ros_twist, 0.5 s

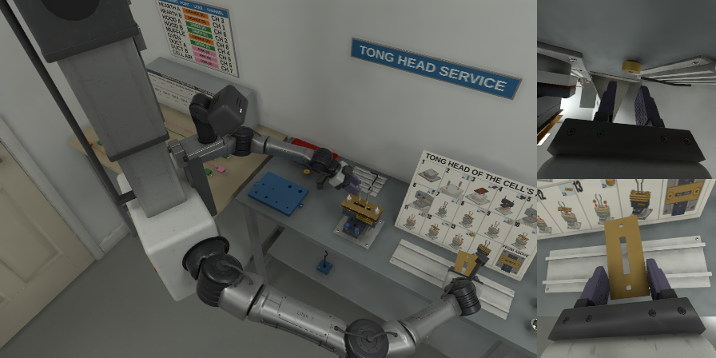R 702 -477 80, 66 39 -64, 51 -86 0, 58. L 675 11 52, 51 -60 -62, 75 66 0, 31. Base. Camera -13 -735 1215, 27 62 -74, 87 -48 -8

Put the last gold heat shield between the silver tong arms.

right_twist: {linear: {x: -0.037, y: 0.133, z: 0.178}, angular: {x: 0.00, y: 0.02, z: 0.75}}
right_gripper: {position: 0.048}
left_twist: {linear: {x: 0.000, y: 0.000, z: 0.000}, angular: {x: 0.00, y: 0.00, z: 0.00}}
left_gripper: {position: 0.031}
cmd_vel: {linear: {x: 0.000, y: 0.000}, angular: {z: 0.000}}
